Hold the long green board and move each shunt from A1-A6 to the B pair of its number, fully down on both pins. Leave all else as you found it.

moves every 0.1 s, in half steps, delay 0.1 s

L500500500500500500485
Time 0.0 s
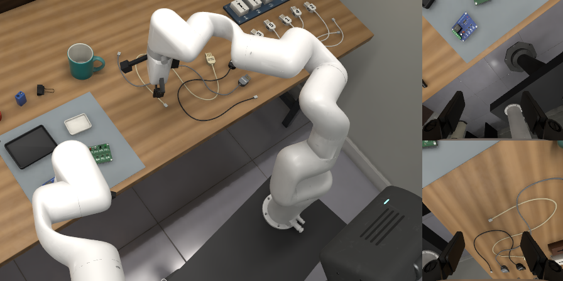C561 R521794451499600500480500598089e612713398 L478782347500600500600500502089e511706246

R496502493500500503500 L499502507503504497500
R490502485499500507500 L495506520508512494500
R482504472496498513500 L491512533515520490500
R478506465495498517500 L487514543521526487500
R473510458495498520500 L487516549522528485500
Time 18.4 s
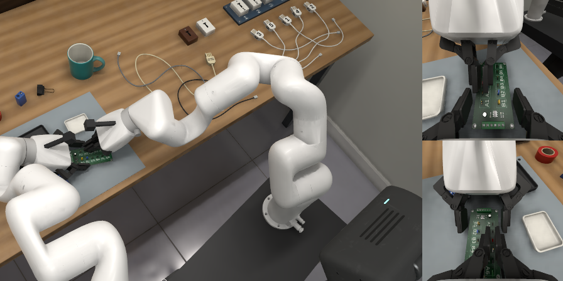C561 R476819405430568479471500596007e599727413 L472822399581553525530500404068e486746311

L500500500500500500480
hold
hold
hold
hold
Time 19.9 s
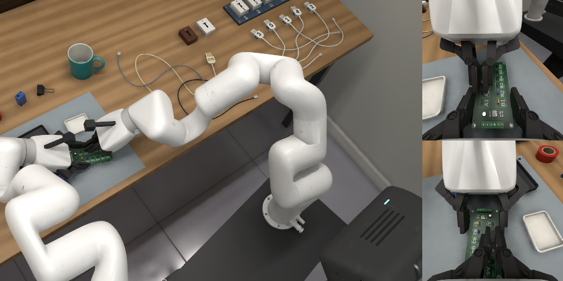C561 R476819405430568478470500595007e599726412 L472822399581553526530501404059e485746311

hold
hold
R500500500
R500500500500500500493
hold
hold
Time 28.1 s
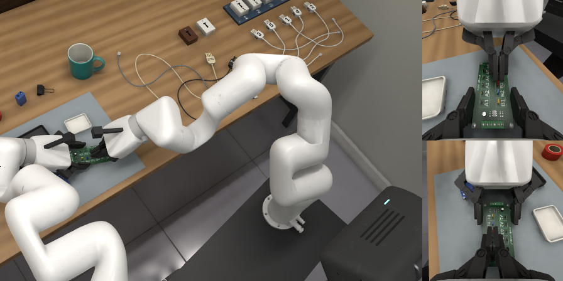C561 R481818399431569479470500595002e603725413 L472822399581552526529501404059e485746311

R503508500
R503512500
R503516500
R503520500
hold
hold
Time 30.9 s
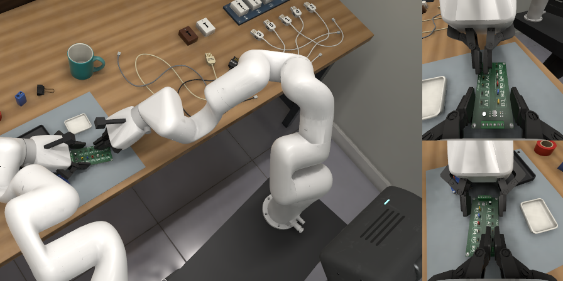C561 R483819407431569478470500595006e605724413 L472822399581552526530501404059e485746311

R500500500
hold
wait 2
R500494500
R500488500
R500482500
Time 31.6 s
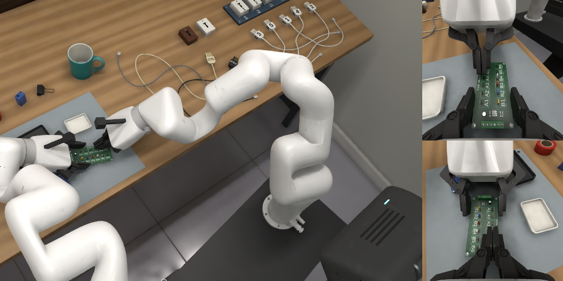C561 R483819407431569478470500595002e605724413 L472822399581552526529501404059e485746311

R500480497
R505490489
R508498477
R509502473
R508504474
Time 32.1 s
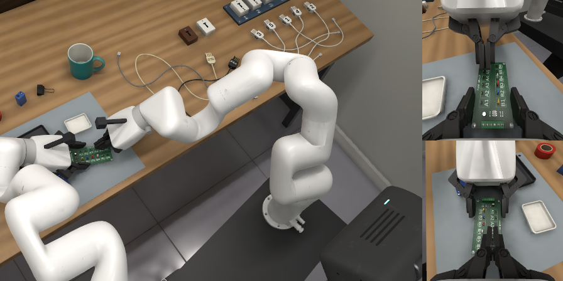C561 R484815404431569478470500595002e606722411 L472822399581552525529501404059e485746311

R506508481
R501508490
R501510496
R501508499
R500506500
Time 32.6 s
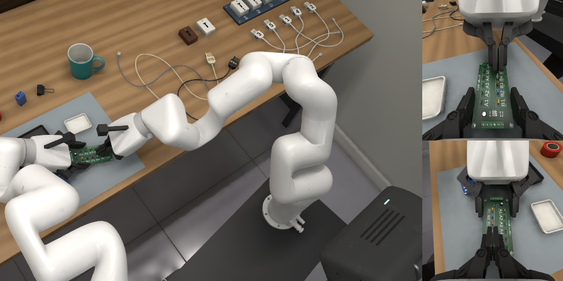C561 R485817401431569478470500595002e606723412 L472822399581552525529501404059e485746311

R500508500
R500508500
R503510500
hold
hold
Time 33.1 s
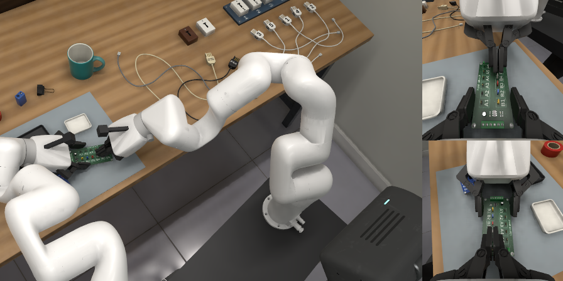C561 R485818401431569478470500595002e606724414 L472822399581552526529501404059e485746311

hold
R503510500
R503512500
R503518500
R503520500
R503516500
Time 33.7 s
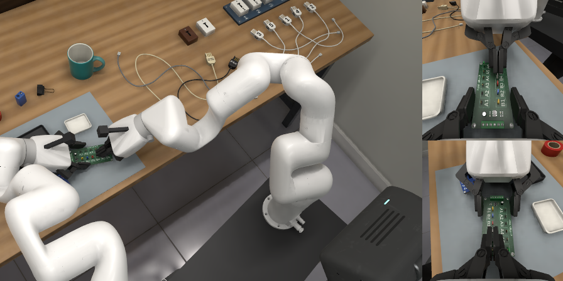C561 R485819401431569478470500595002e605725415 L472822399581552526529501404059e485746311

hold
hold
R500500500500500500500
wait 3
R500500500500500500510
hold
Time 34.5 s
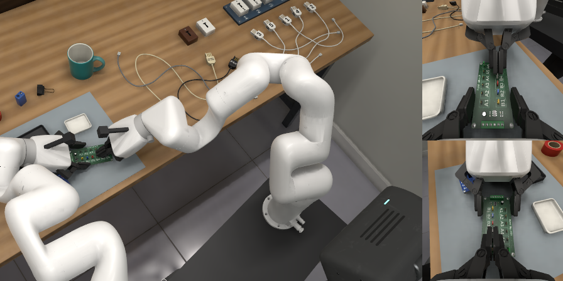C561 R485819401431569478470500595002e606725415 L472822399581552526529501404059e485746311

R500496500
R499482501500500497500
R500472506
R500472514500500500492
R508488529
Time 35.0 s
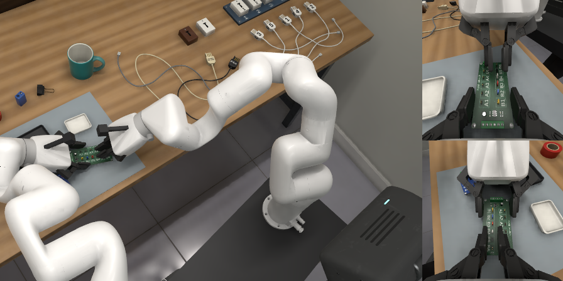C561 R485815401431569478470500595016e606722411 L472822399581552526529501404059e485746311

R507494537
R505502532500500500500
R505514524
R502520513
R499522501
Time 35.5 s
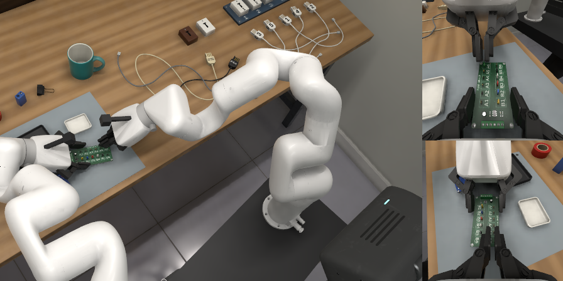C561 R487816408431569479470500596006e609722413 L472822399581552526529501404059e485746311

R499520499
hold
R500504500
hold
R500502500500500500494
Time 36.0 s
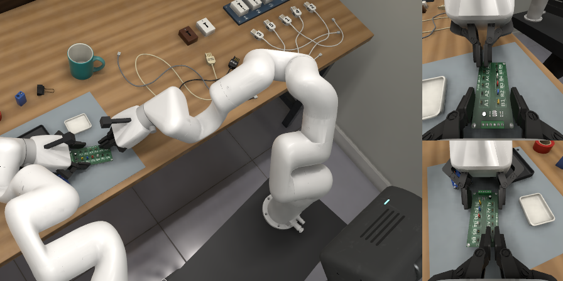C561 R486819408431569479470500595006e608724415 L472822399581552526529501404059e485746311

R500500500
hold
hold
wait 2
R500494500
R499488501
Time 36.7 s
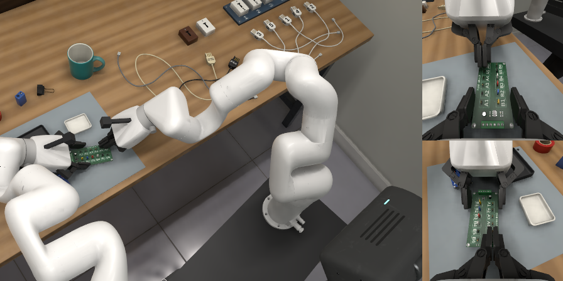C561 R486819408431569479470500595002e608724415 L472822399581552526529501404059e485746311

R499482501
R499480499
R505488489
R509498476
R510502469
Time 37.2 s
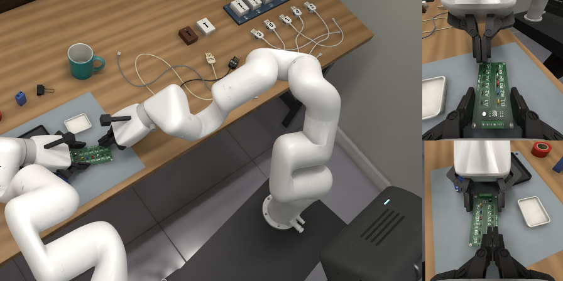C561 R487815408431569479470500595002e609722412 L472822399581552525529501404059e485746311

R508506474
R507508484
R503510491
R501508496
R500508497
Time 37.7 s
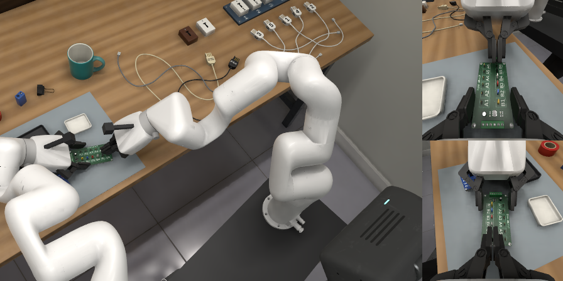C561 R489817402431569478470500595002e609723414 L472822399581552525529501404059e485746311

R500506500
R500508500
R500508500
R503510500
hold
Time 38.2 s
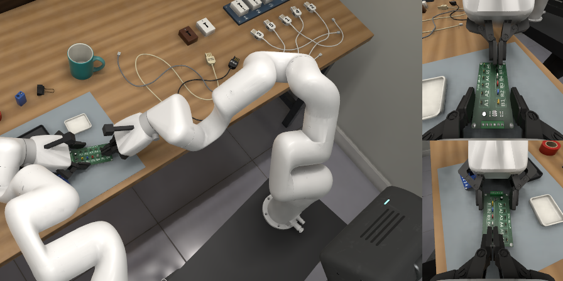C561 R489817402431569478470500595002e609724415 L472822399581552525529501404059e485746311

R503508500
hold
hold
R503508500
R503512500500500497500
R503516500 L500514497
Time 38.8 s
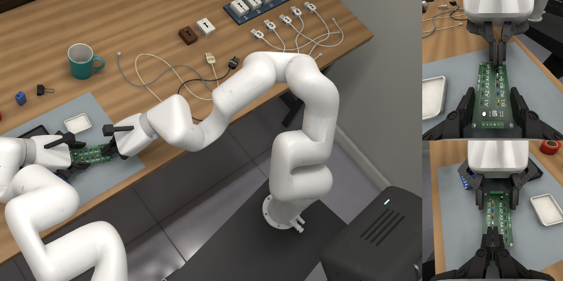C561 R489818402431569479470500595002e609724416 L472822399581552525529501404059e485746311

R503518500 L501504499
R503514500 L500502500
hold
R503514500
hold
hold
R500500500500500500500
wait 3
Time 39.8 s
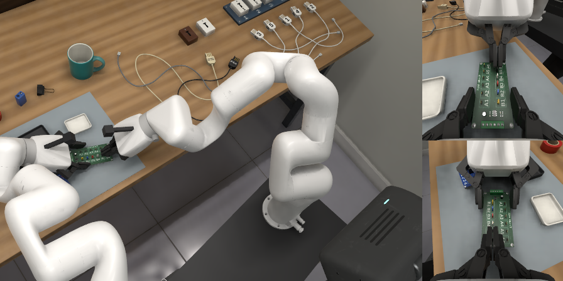C561 R489819402431569479470500595002e609724416 L472822399581553525530501404059e485746311

R500500500500500500510 L500502500499500501519
hold
R500500500500500500504
hold
hold
hold
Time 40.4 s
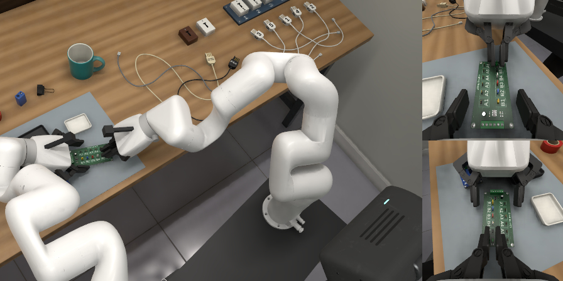C561 R489819402431569479470500595007e609724416 L472823399581553525530500404078e486746311

R500494500 L500494500
R500480500499500499500 L500478500
R504458501 L496458499
R511436505 L487434496
R527426509500500500540 L471426492
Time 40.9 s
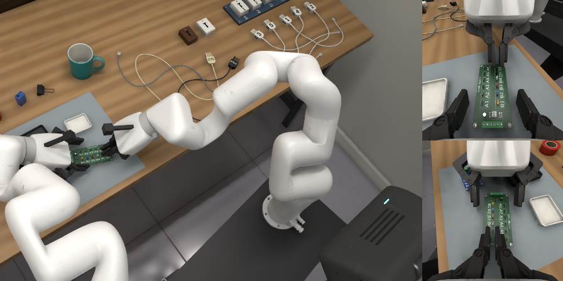C561 R489813402431569478470500595007e612718409 L471817399581553525529500404078e486743309

R543428513500500500540 L456428489
R554440515500500500540 L446442485
R553460514499498499540 L447458483
R540476510499498499526e541484459 L460472487
R521488506 L480488495
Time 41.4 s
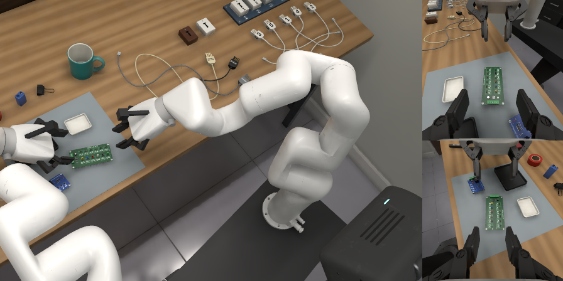C561 R500798405431569479471500596060e627710395 L460802395580554525530500405078e480743306

R507496501
hold
hold
hold
hold
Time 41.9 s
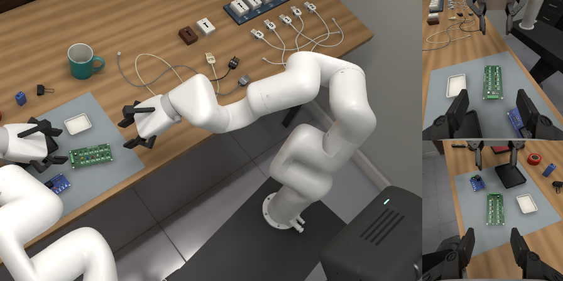C561 R502798406431569479470500596061e628709394 L459801395581553525529500404078e479744306

hold
hold
hold
hold
hold
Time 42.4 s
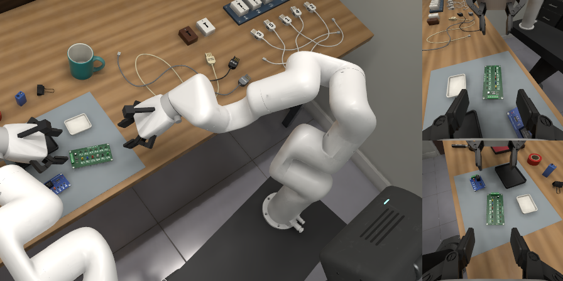C561 R502798406431569479470500596061e628709394 L459801395581553525529500404078e479744306

hold
hold
hold
hold
hold
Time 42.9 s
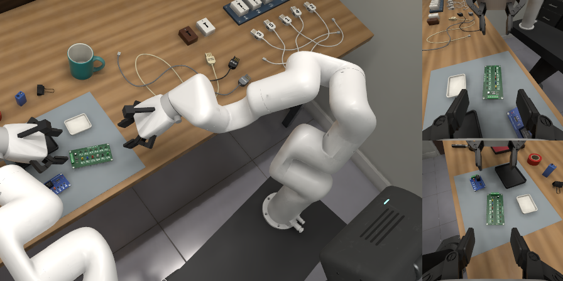C561 R502798406431569479470500596061e628709394 L459801395581553525529500404078e479744306

done
